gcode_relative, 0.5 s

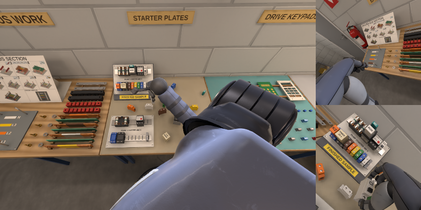R 442 -333 136, 0 0 -100, 85 -53 0, 35, tips 15 13 124, 15 80 125, 7 45 63, -10 43 56, -22 42 51. L 495 359 431, 0 0 -100, -100 0 0, 96, tips 15 12 123, 21 -106 124, 4 -106 125, -13 -107 122, -28 -104 102. Base. Head -44 57. Camera 101 -48 728, 39 -37 -84, -69 -72 0

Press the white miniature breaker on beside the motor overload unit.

T1 G91 G1 X-43.6 Y88.6 Z-10.3 A-0.1 B0.1 C-8.6 S19.2
